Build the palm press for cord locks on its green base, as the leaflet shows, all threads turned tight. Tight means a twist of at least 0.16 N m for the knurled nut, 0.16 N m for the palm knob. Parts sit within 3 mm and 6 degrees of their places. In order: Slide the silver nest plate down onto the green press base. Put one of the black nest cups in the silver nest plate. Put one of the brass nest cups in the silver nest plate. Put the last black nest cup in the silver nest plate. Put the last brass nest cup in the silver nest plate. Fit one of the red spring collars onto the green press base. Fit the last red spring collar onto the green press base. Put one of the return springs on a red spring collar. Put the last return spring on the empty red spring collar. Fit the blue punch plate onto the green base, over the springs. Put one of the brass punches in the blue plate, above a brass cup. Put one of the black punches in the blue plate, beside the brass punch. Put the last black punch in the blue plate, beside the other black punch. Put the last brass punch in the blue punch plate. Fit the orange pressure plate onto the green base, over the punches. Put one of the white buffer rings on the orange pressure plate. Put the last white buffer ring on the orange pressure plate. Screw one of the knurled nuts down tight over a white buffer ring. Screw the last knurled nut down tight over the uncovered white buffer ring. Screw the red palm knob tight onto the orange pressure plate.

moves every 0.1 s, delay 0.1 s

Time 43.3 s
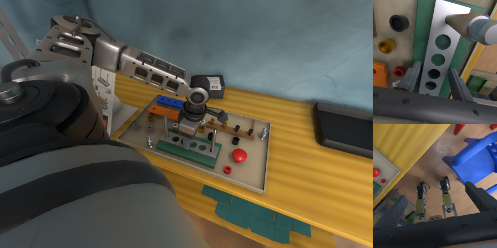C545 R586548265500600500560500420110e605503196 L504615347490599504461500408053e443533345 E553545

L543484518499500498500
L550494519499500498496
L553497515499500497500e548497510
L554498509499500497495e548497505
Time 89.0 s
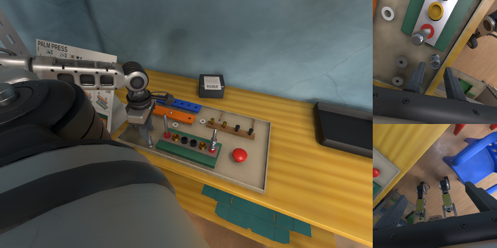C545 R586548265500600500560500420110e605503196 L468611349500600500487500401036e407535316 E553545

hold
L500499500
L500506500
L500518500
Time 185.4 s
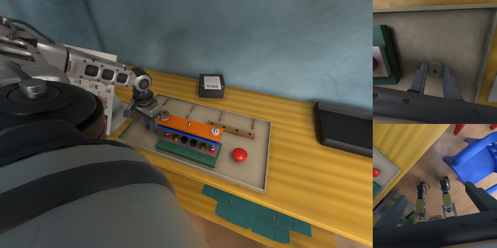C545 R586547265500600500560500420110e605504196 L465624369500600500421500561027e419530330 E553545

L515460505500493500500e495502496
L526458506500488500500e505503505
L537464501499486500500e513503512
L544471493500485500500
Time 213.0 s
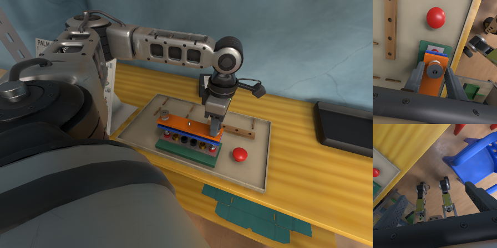C545 R586547265500600500560500420110e605503196 L523592338501600500471500404039e451533348 E553545

L500500500500445501500
L500500500499445500500
L500500500500445500500e499497501
L500500500500445500500
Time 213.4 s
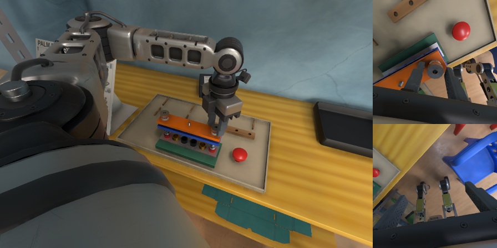C545 R586547265500600500560500420110e605503196 L523593338500600499552500414039e451533348 E553545

L500500500500446500500
L500500500499445500500
L500500500500445500500
L500500500500445500500
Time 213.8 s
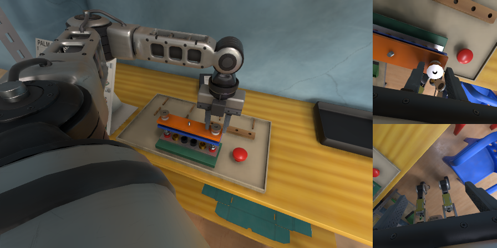C545 R586547265500600500560500420110e605503196 L523592338500600499598500481039e451532348 E553545

L500500500500445500500
L500500500500445500500e500496501
L500500500500445500500
L501500500500453500479
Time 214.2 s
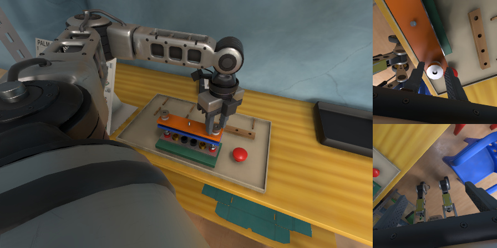C545 R586547265500600500560500420110e605503196 L523592338500600500580500560039e451532348 E553545

L500501500500490500500
L500500500500530500500
L500500500500549500500
L500500500500553499500
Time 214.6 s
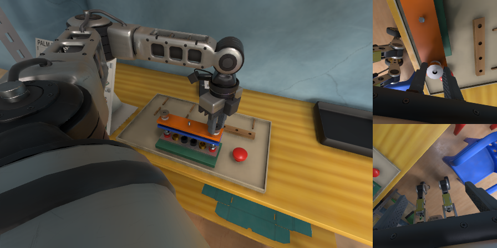C545 R586547265500600500560500420110e605503196 L523592338500600500582500557029e452532348 E553545

L500500500500553499500
L500500500500553500500e500496501
L500500500500553500500
L500500500501552500500
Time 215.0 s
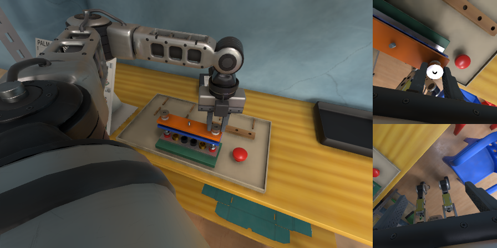C545 R586547265500600500560500420110e605503196 L523592338500600499598500481029e451532348 E553545

L500500500501552500500
L500500500500553500500
L500500500500553500500
L500500500500552500500
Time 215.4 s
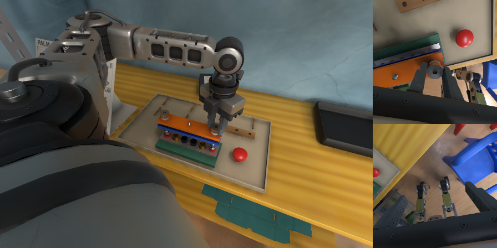C545 R586547265500600500560500420110e605503196 L523592338500600500555500416029e451532348 E553545

L500500500500552500500e500496501
L500500500500553500500
L500500500500553500500
L500500500500552499500
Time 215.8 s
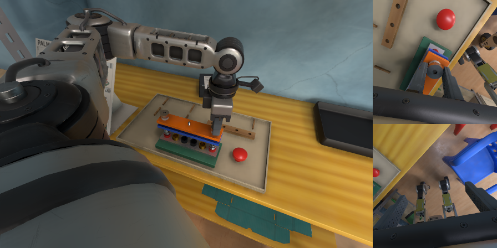C545 R586547265500600500560500420110e605503196 L523593338500600499478499402029e452532348 E553545

L500500500500552499500
L500500500501553500500
L500500500501553500500
L500500500500552499500e499497500
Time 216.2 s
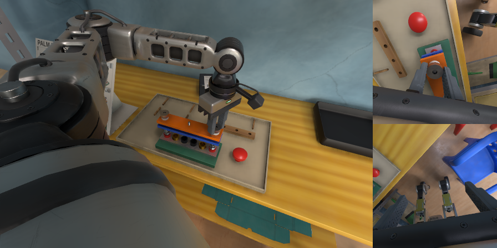C545 R586547265500600500560500420110e605503196 L523593338500600500415500447029e452532348 E553545

L500500500500552499500
L500500500501553499500
L500500500501553499500
L500500500500552500500
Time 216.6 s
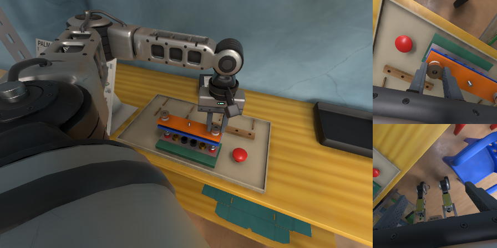C545 R586548265500600500560500420110e605503196 L523593338500600500403500524029e452532348 E553545

L500500500500552500500
L500500500500549500500
Re500500499 L500500500500531500500e500497500
L500500500500512499500
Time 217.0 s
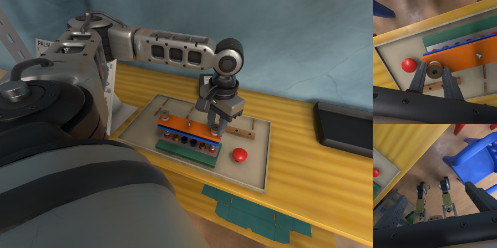C545 R586547265500600500560500420110e605503196 L523593338500600500443500582029e452533348 E553545

hold
hold
L500500500500521500500
L500500500500539500500
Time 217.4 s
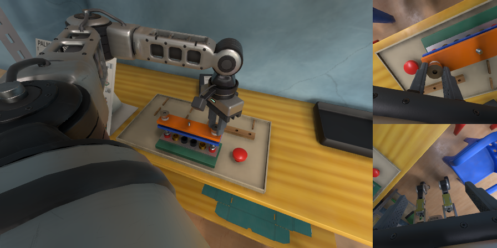C545 R586547265500600500560500420110e605503196 L523593338500600500451500587028e451532348 E553545

L500500500500529500500
hold
hold
hold
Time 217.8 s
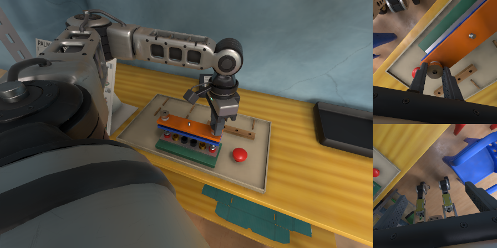C545 R586547265500600500560500420110e605503196 L523593338500600500481500598028e451532348 E553545

L500500500500501500511
hold
hold
L500500500500501500500
L500493500
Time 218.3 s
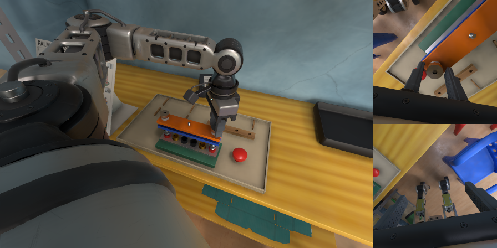C545 R586547265500600500560500420110e605503196 L523593338500600500482500598039e451532348 E553545

L499482500
L510482502500500500508
L529494504500501500500
L541510502500501500509e543501507
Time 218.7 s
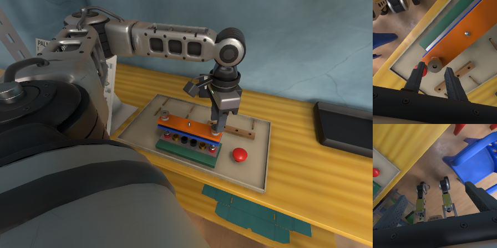C545 R586547265500600500560500420110e606503196 L524588338500600500483500598046e453531348 E553545

L540525497500501500500e544504504
L533535492501501500507
L524542487500502500500
L516542488
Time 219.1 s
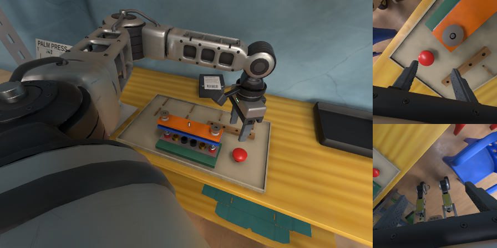C545 R586547265500600500560500420110e605503196 L541597337500600500484500599062e470533350 E553545

L507535492500501500500
L502523496501501499500
L500510499
hold
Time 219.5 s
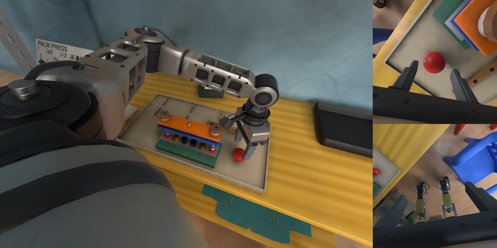C545 R586548265500600500560500420110e605503196 L545612334500600500486500599062e477540349 E553545

hold
L501513500
L501524500
L500519499499500501500
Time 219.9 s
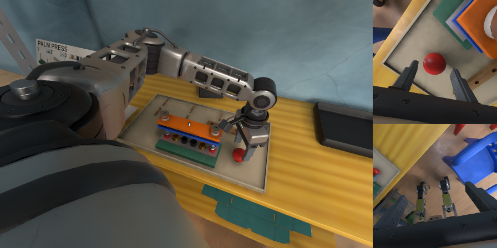C545 R586547265500600500560500420110e605503196 L545614334500600500486500599062e477541349 E553545

L500507500
hold
hold
L501500500500500500476
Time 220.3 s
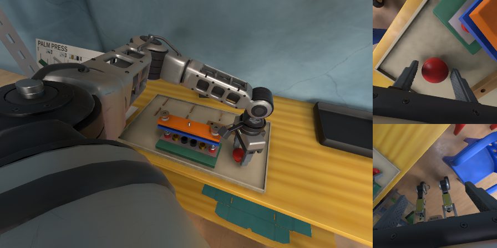C545 R586547265500600500560500420110e605503196 L545619334499600500486500599062e478543349 E553545

hold
L500501500
hold
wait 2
L499488501
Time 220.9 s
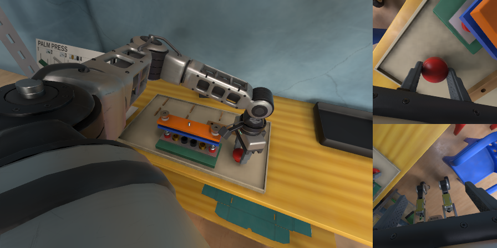C545 R586548265500600500560500420110e605503196 L546619334499600500486500599046e478543349 E553545

L497474503500499500500
L494461506500493499500e489481503
L490454509500486500500
L485452513500483500500
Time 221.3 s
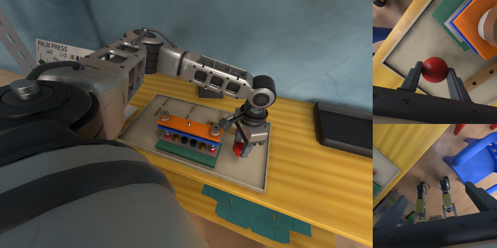C545 R586548265500600500560500420110e605503196 L544610335500600500482500598046e475539350 E553545

L480454515500483500500
L475457516500483501500
L470460516500483501500
L463467515500483500500
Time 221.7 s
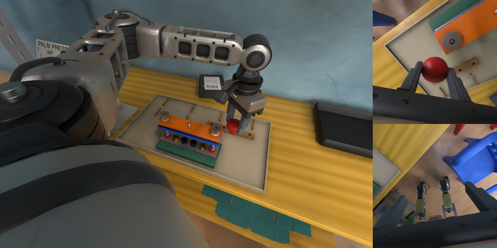C545 R586548265500600500560500420110e605504196 L536589341500600500457500590046e464532350 E553545

L457474512500483500500
L453482508500484501500
L452489503500484501500
L459495500500483500500
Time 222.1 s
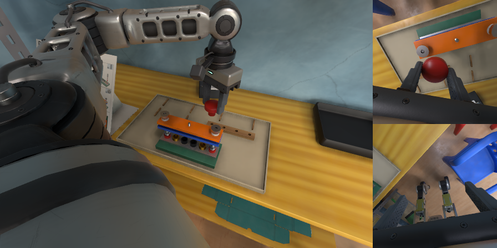C545 R586548265500600500560500420110e605504196 L517578346500600500436500576046e445529346 E553545

L469499499499484500500
L484500499499490501500
hold
L500500500
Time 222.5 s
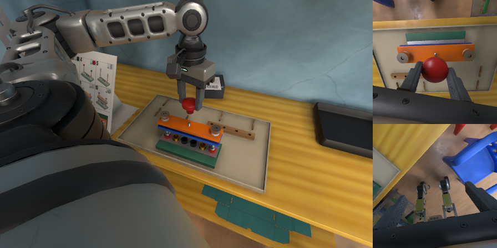C545 R586548265500600500560500420110e606504196 L504576346500600500420500561046e432530340 E553545

hold
L500503500
L500518500
L499531500
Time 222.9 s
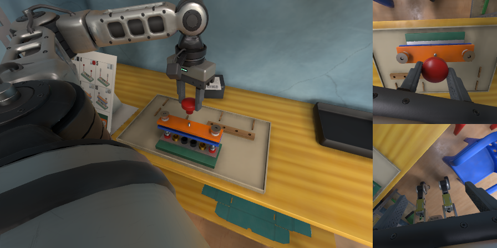C545 R586548265500600500560500420110e605504196 L504577346500600500420500561046e432530340 E553545

L499527500
L500516500501501499500
L500512500
L500510500500503500500
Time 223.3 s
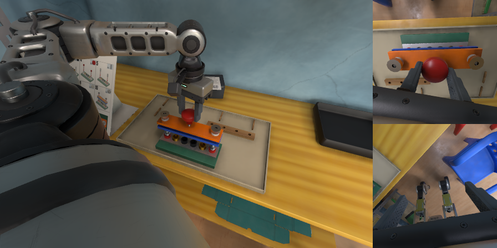C545 R586548265500600500560500420110e605504196 L503587346500600500421500561046e431531340 E553545

L501506500500521500500
L501502500500537500500
L500502500500528500500
L500502500500511500500
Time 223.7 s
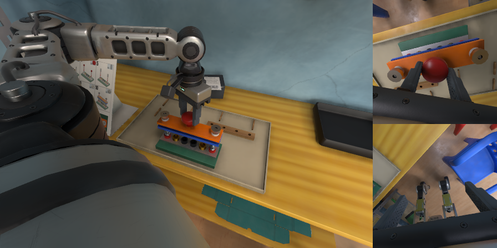C545 R586548265500600500560500420110e605504196 L503590346500600500441500581046e432531340 E553545

hold
hold
L500502500500479500511
L500502500500457500500
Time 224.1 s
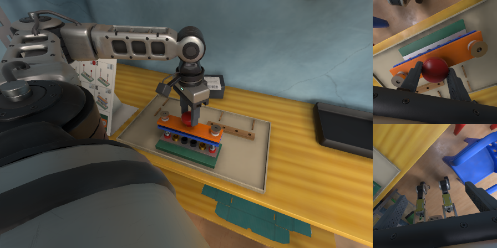C545 R586548265500600500560500420110e605504196 L503590346500600501449500586046e432531340 E553545

L500500500500450499500
L500498500500450499500
L500498500499449500500
L500499500499449500500
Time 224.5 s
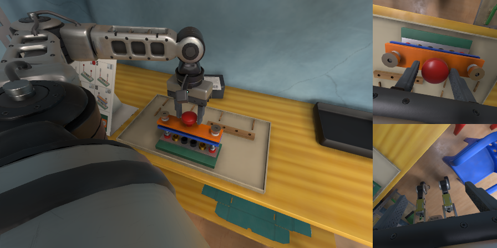C545 R586548265500600500560500420110e605504196 L503590346500600501406500534057e431532340 E553545

L500500500500450500500
L500500500500450500500
L500500500500449500500
L500500500500449500500
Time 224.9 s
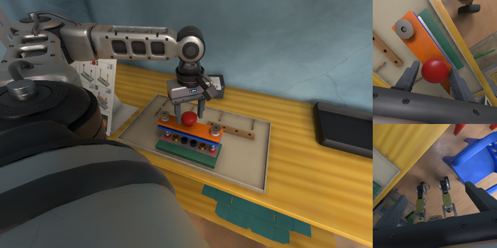C545 R586548265500600500560500420110e605504196 L503590346500600500409500459057e431532340 E553545

L500500500500450500500
L500500500500450500500
L500500500500449500500
L500500500500449499500
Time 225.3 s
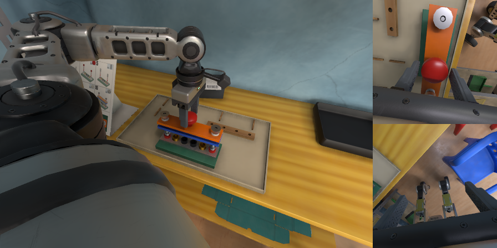C545 R586548265500600500560500420110e605504196 L503590346500600500463500407057e432532340 E553545

L500500500500450499500
L500500500499450500500
L500500500499449500500
L500500500500449500500
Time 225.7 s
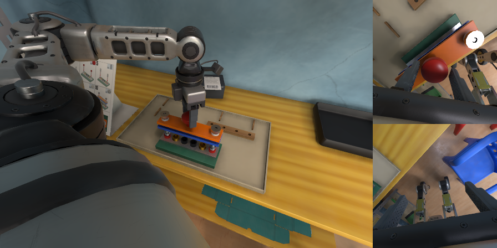C545 R586548265500600500560500420110e605504196 L503590346500600500538500407057e432532340 E553545

L500500500500450500500
L500500500500450499500
L500500500500449499500
L500500500500449500500
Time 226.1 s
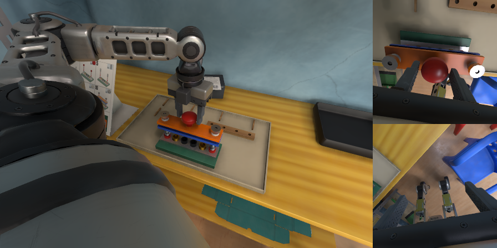C545 R586548265500600500560500420110e605504196 L503590346500600500592500460057e431532340 E553545

L500500500499450500500
L500500500499457500479
L500500500500494500500
L500500500501533500500
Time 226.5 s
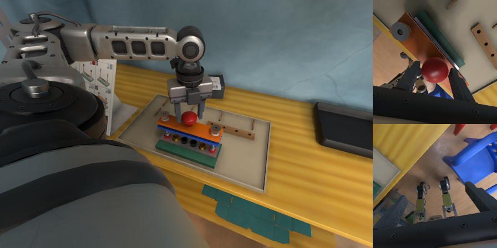C545 R586548265500600500560500420110e605504196 L503590346500600500595500531047e431532340 E553545

L500500500500552500500
L500500500500555500500
L500500500500555500500
L500500500500555500500
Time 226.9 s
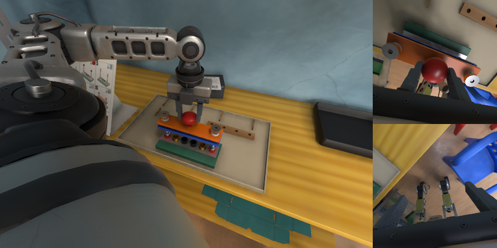C545 R586548265500600500560500420110e605504196 L503590346500600500595500468046e431532340 E553545

L500500500500555500500
L500500500501556500500
L500500500501556500500
L501500500500555500500
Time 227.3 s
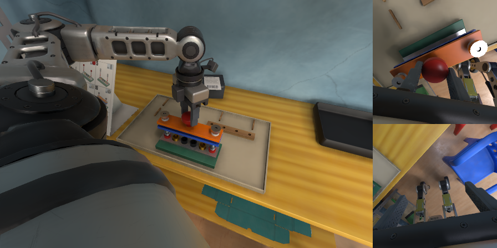C545 R586548265500600500560500420110e605504196 L503590346500600500539500408046e431532340 E553545

L501500500500555500500
L500500500500555500500
L500500500500555500500
L500500500500555500500
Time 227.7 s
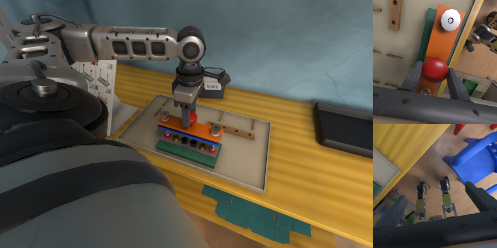C545 R586548265500600500560500420110e605504196 L503590346500600500458500409046e432532340 E553545

L500500500500555500500
L500500500500555500500
L500500500500556500500
L500500500500556500500
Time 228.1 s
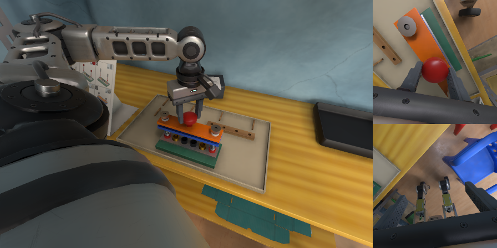C545 R586548265500600500560500420110e605504196 L503590346500600500405500470046e432532340 E553545

L500500500500555500500
L500500500500555500500
L500500500500555500500
L500500500500551500500
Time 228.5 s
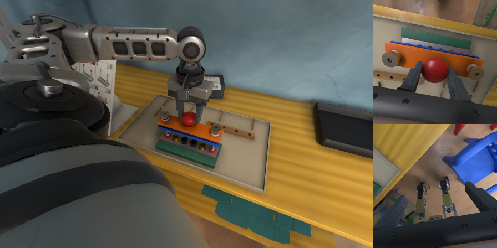C545 R586548265500600500560500420110e605504196 L503590346500600500414500551046e432533340 E553545

L500500500500532499500
L500500500500512499500
L500500500500502500500
hold
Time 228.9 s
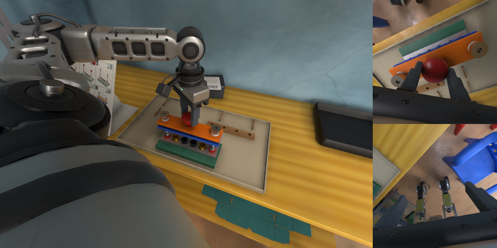C545 R586548265500600500560500420110e605504196 L503590346500600500449500586046e431532340 E553545

hold
L500500500500478499511
L500500500500457499500
L500500500500450500500
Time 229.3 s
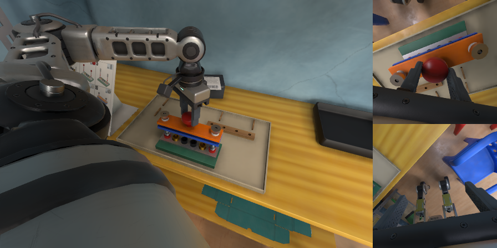C545 R586548265500600500560500420110e605504196 L503590346500600500438500579046e431532340 E553545

L500500500499450500500
L500500500499449499500
L500500500500449500500
L500500500500450500500
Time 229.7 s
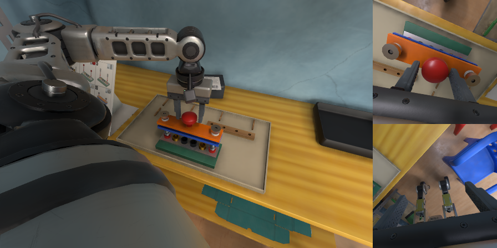C545 R586548265500600500560500420110e605504196 L503590346500600500401500514057e431533340 E553545

L500500500500450500500
L500500500500449500500
L500500500500449500500
L500500500500450500500
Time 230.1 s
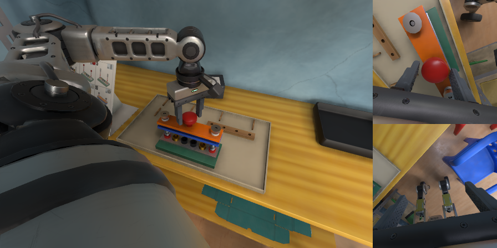C545 R586548265500600500560500420110e605504196 L503590346500600500419500441057e432533340 E553545

L500500500500450500500
L500500500500449499500
L500500500500449499500
L500500500499450500500
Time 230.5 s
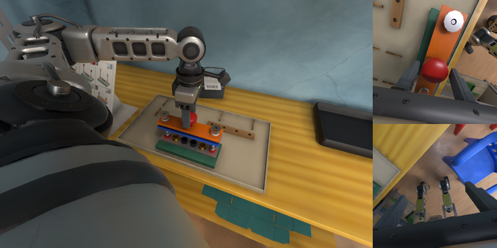C545 R586548265500600500560500420110e605504196 L503590346500600501482501402057e431533340 E553545

L500500500499450500500
L500500500500449500500
L500500500500449500500
L500500500500450500500
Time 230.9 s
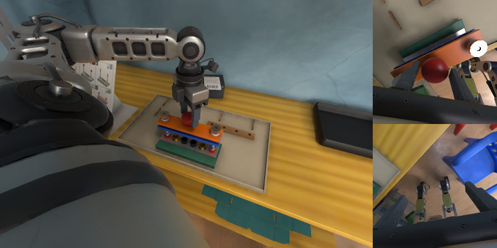C545 R586548265500600500560500420110e605504196 L503590346500600500556500417057e431533340 E553545

L500500500500450500500
L500500500500449499500
L500500500500449499500
L500500500500450500500
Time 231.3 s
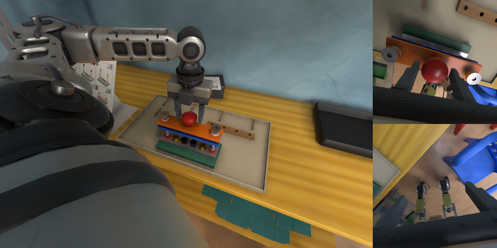C545 R586548265500600500560500420110e605504196 L503590346500600500598500479057e431533340 E553545

L500500500499457500479
L500500500500494500500
L500500500500534500500
L500500500500552500500
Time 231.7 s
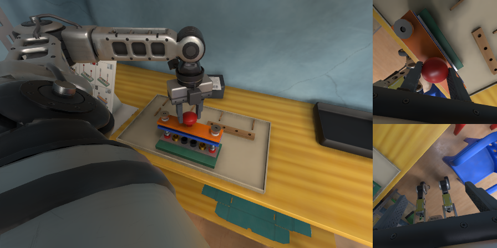C545 R586548265500600500560500420110e605504196 L503590346500600500596500527046e431533340 E553545

L500500500500555500500
L500500500500555500500
L500500500500555500500
L500500500501555500500
